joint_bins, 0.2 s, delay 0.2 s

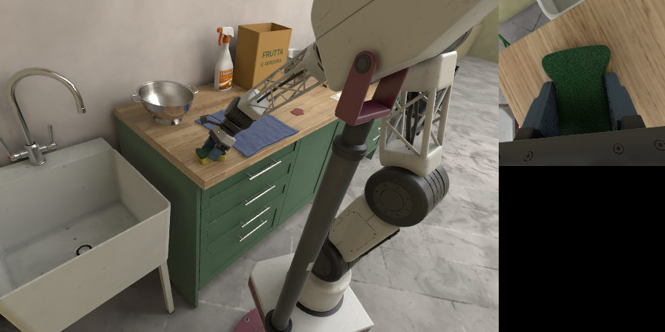R joints -21 -15 27 123 52 49 67, 476 295 1014, -8 60 -80, 99 14 0, 48. Camera -385 516 1639, 73 -33 -60, -33 -94 12

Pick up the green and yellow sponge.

129 126 124 127 123 133 134 127
